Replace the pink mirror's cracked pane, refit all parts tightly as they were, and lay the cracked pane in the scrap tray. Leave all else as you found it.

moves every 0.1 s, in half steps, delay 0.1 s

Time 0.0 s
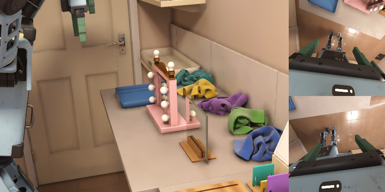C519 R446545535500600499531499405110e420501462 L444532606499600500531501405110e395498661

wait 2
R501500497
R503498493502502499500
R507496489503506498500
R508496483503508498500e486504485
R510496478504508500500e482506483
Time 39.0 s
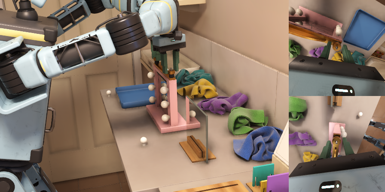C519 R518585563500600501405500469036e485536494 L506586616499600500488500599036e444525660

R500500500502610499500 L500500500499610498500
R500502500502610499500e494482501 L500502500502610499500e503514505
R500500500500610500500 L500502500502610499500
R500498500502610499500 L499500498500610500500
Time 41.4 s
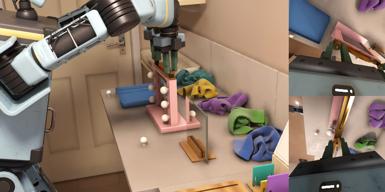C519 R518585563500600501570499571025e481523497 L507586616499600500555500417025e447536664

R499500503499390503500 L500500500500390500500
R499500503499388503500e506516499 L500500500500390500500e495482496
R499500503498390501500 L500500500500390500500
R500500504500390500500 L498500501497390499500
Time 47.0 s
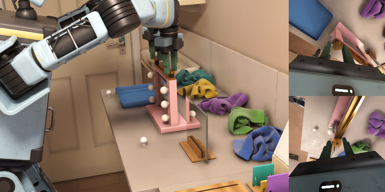C519 R518586563500600501571500570036e481525496 L506586616499600500553500415036e446535664

R499498498502610499464 L500498500502610499464
R500500500500580500500 L500502500502580499500
R500500500500536500500 L500500500500536500500
hold
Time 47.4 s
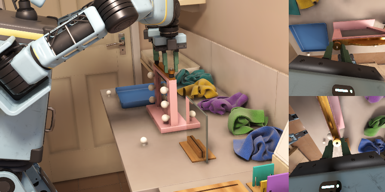C519 R519585564500600501600500509025e479521497 L506586616500600500487500401025e447538664

hold
R497500499498470501500 L500500500500470500500
R497500499498424501500e505510497 L500500500500424500500e497490499
R497500499498396501500 L500500500500398500500
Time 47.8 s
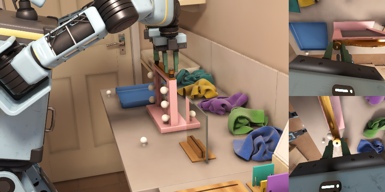C519 R518585563500600501594500534024e480522497 L506586616500600500514500401025e447537664

R498500501498390501500 L500500500498392501500
R498500501498390501500 L500500500498390501500e495480496
R498500501499388503500 L500500500500390500500
R499500503499388503500 L500500500500390500500
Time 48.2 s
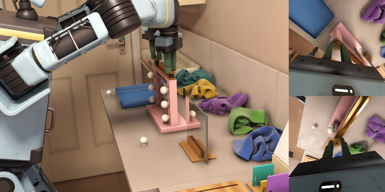C519 R518585563500600501537499593024e482526495 L507586616499600500582501443025e446533663

R499500503498390501500 L500500500500390500500
R500500504500390500500e504510500 L498500501500390500500
R500500504500390500500 L498500501500390500500
R499500506500390500500 L498500501498390501500e494480494
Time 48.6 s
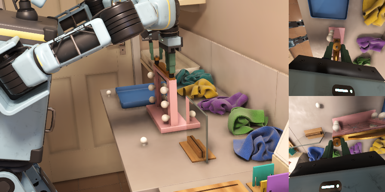C519 R518585563500600501466499594024e483529495 L507586616500600500599500513025e446531663

R500500507500390500500 L498500501498390501500
R500500507500388500500 L497500499500390500500
R498500508500388500500 L497500499500388500500
R498500508500390500500 L497500499498390501500e495480492
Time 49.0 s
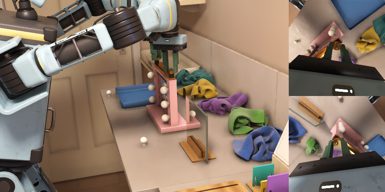C519 R519585562499600501404499528024e485533494 L507586616500600500548500588025e444527661

R496500509500388500500 L497500499498390501500
R496500509500390500500 L497500499500392500500
R496500509501390502500 L497500499500390500500
R495500510501388502500e503510501 L497500499497390499500e493476485
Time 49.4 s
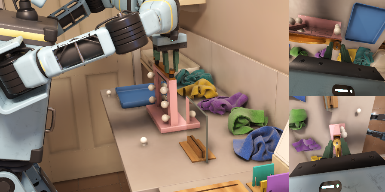C519 R519585562500600500415500447024e486537494 L507586616500600501466499594025e443522659

R494500509501388502500e503508501 L497500499497390499500
R494500509502388503500e503510501 L497500499500390500500
R494500509500390504500 L497500499498390501500
R494500506501390502500 L499500498498390501500
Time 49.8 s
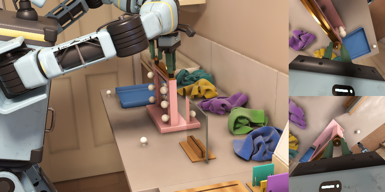C519 R519585563500600500472500404024e486538494 L507586616500600500412499547025e442518656

R493500507501390502500 L499500498500390500500
R493500507499390503500 L499500498500392500500
R494500506499390503500 L499500498499392498500
R494498506501418502500 L499498498499420498500e493478478
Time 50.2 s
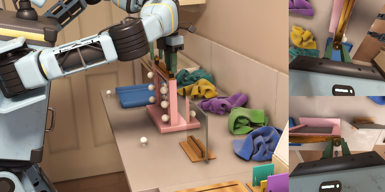C519 R519585563500600500561500421024e487542494 L506586616499600500410500457025e440512651

R493496504501462502500 L499496498500464500500
R493494504 L499492498
R496492505 L500490500497500499500
R493492504
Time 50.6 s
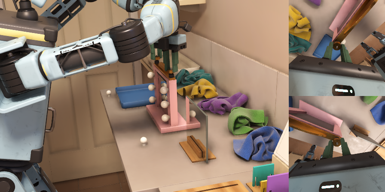C519 R519584563500600501574500432025e487542494 L507585616499600501418500443025e440511649

L499496498
R496496505
hold
hold
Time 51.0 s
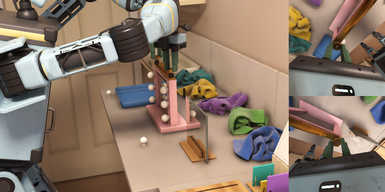C519 R519584563500600500574500432025e487542494 L507584616499600500418499443025e440510650

R496486505 L499488498
R495468503501504502500 L499470498
R490456495 L489456497500502500500
R485454479e491472478 L472454496500504500500e478484518
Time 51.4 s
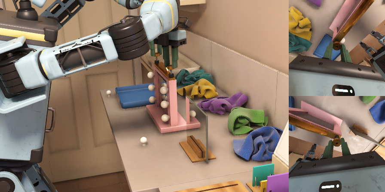C519 R518578563499600501573501431025e486539495 L506579616499600500418499443025e438508649

R474472448500510500500 L443470496500516500500e465484538
R460496417500522500500 L410494492500534500500e449480553
R458534411500532500500 L404530489500548500500e460504565
R465570425501540502500 L415566489500556500500e484530562
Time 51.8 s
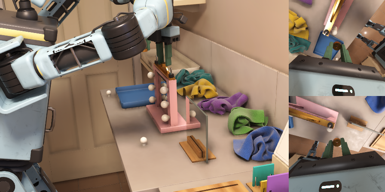C519 R510577547501600501562501422025e483538477 L489577614500600500407500463025e429506660

R475604449501542502500 L439600496501560502500
R486614471500542500500 L461610498501564502500
R491616482500542500500 L475614497501564502500
R493618488501542502500 L480618498500564500500
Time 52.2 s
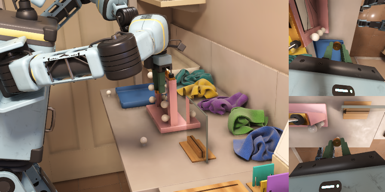C519 R506602539500600501534501406025e482549467 L479601614499600501401499510025e433517668

R495620492501540502500e502550492 L487618499499562498500
R497620495500540500500e502548496 L492620498500558500500e540580511
R499610498500532500500e504548502 L496614500500548500500e538584507
R500600500500520500500 L500606500500536500500e530586510
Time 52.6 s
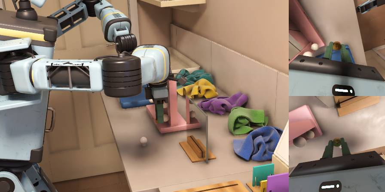C519 R505625538499600501508501400025e482558466 L476624613499600500412499548025e440529669

R500578500502512499500 L500584500499522498500e520574506
R500552500 L500558500
R500530500 L500536500500502500500
R500520500 L500524500
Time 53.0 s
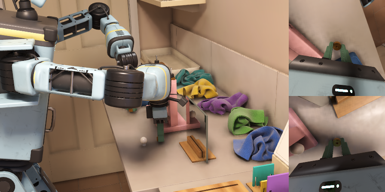C519 R505641538499600501500501400025e483567467 L476642613499600500420500560025e445545670

R500512500 L500512500
hold
hold
R500504500500500500520 L500508500500498500519
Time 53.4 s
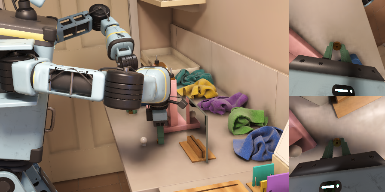C519 R505642538500600501500501400025e483567467 L476642613499600500420499560025e445545670

hold
hold
hold
R500488500 L496494505500500500500
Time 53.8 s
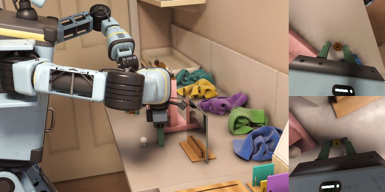C519 R505643538500600501500501400045e483568467 L477643613499600500420500560043e446546669

R498456501 L498460504500502500500
R501420502500502500500 L500418500500508500500
R501390502500508500500 L502388499500528500500
R501378502498514501495 L506374501500548500496
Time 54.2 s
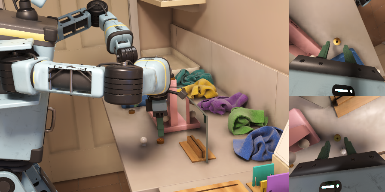C519 R506630538500600502499502400045e483563466 L476631613499600500424499564044e443541671

R504372507498516501500 L510370501500558500500e468442509
R505372511498516501493 L515372502500562500500e472448504
R508372514500518500500e499434517 L520370502500566500500e477458500
R512372519500518500500e498434527 L525372503501568502500e485464495
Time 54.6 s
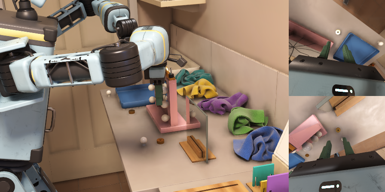C519 R507598540500600501485501401037e482547468 L480599614500600500465500594040e435527674

R516376533500518500500e503438546 L540378503501568502500e497470483
R524394549500518500500e506446562 L557394504500566500497
R538432575498516501500e512462591 L586432510500560500500
R546466592499514498500 L603466511500552500500
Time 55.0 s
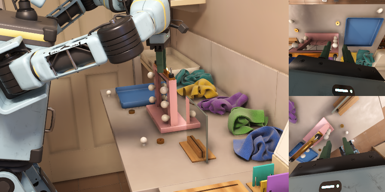C519 R512575551499600501472501404037e484535482 L493576615500600500514500599037e437522668

R537500578500508500500 L587502511500536500500
R526514552500504500500 L559516508502520499500
R512510523 L529512501
R503504505
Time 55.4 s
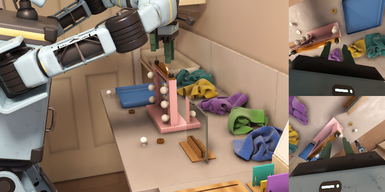C519 R518576564499600501468500405037e485535495 L506576616499600500531501595037e444526661

L500502500
hold
hold
R500506500 L500506500
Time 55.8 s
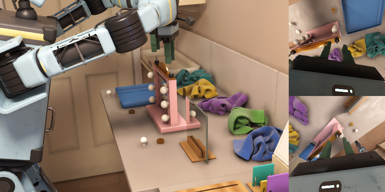C519 R518576564499600501468501405037e485535496 L506577616499600500531500595037e444526661

R499528498 L500528500
R500554496 L500554500
R501560497 L501560502
R501550497 L503550501
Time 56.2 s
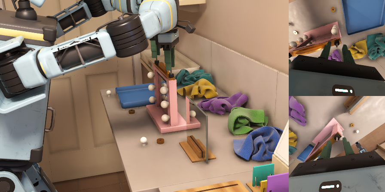C519 R518585563499600501468501405037e487540494 L506586616499600500531500595037e445530662

R499528498 L501528502
hold
hold
hold
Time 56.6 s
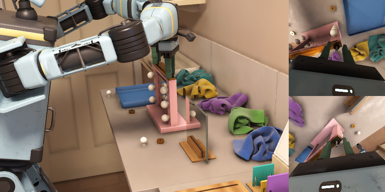C519 R518589563500600501468501405037e487542493 L506589617499600500531500595037e446532663

R502500499500500500463 L500502500500500500463
hold
R500500500
hold
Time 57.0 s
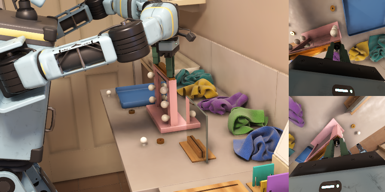C519 R518589563500600501468501405018e487542493 L506590616499600500531500595018e446532663

R500496500 L500496500
R500480500 L500480500
R500460500 L500462500
R500450500 L500452500
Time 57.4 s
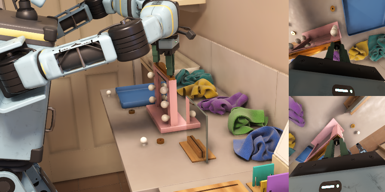C519 R518584563500600501468501405018e486540494 L507585617500600500531500595018e445530663

R493448497 L494450499
R470456486500504500500 L477454498500502500500
R441472471500510500500e489476453 L451462498500506500500
R417502458500522500500 L416486494500514500500e457478544
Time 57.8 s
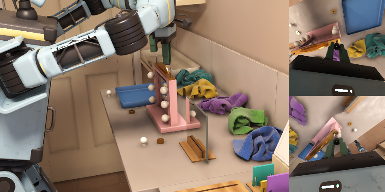C519 R514576561500600501466501406018e485536492 L503576616500600500532500595018e443527663

R404538452501532502500 L390514491500520500500
R419576461501536502500 L392546490498524501500
R444614474499540503500 L408580492499528503500
R465628486499540503500 L424600496499530503500
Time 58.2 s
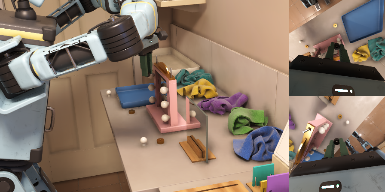C519 R494590551500600501441501419018e483539476 L479585614500600500549500587018e433527676

R476630492501540502500 L434608496499530503500e494538528
R481630493500540500500e508552495 L443612496500530500500
R487628494502536499500 L452614495500528500500
R494620499502530499500 L469616496500528500500
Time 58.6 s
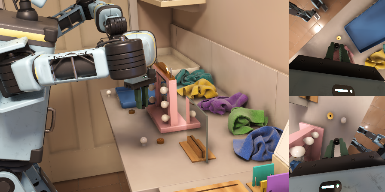C519 R490616550499600501422500438018e485549474 L467606614500600500566500575018e433534680

R499618498500524500500 L483624499500526500500
R502590499500512500500 L493618500500520500500
R500560500 L497604499500512500500e521554492
R500536500 L500576500499506498500e514538492
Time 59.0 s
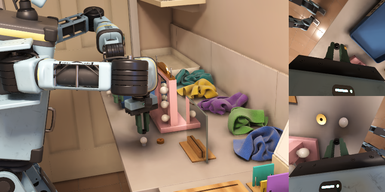C519 R490638550499600501414500450018e486562476 L463632613499600500578501563018e437548680

R500522500 L500550500
R500510500 L500530500
L500520500
hold
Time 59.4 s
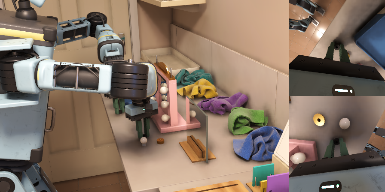C519 R490642550500600501414500449018e486564476 L463642613500600500579500562018e439555679

hold
R500504500500500500519 L501506502500500500519
hold
hold
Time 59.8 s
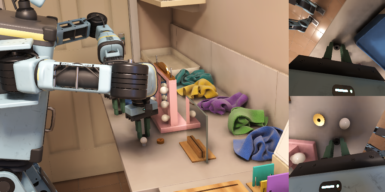C519 R490642550500600501414500449036e486565476 L464643614500600500579500562036e439555679

hold
R498492501 L498496497
R500462500 L498464497500502500500
R501426502500502500500e500456493 L501422502500506500500
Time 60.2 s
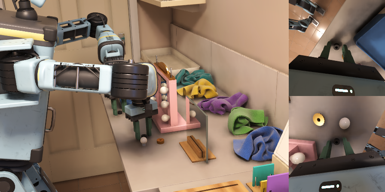C519 R490639550500600501414500449037e486563476 L463640613499600500579500561037e439554679

R504398507500506500500e498440497 L504390510500524500500
R505386516500510500500e499440506 L509376518500542500504
R513380528500514500500e500438519 L517372532500554500500
R517388539498514501500e502444537 L522382543501558502500
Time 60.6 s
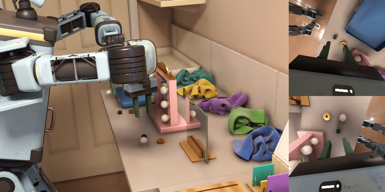C519 R492615553500600501410500456037e486550477 L465614617500600500593500537041e431540684

R524390553500514500500e501444551 L531382554501560502500
R527394561500516500500 L537388562501564502500
R528400563498516501500 L540402572500564500500
R530400566500516500500 L545414583500560500500
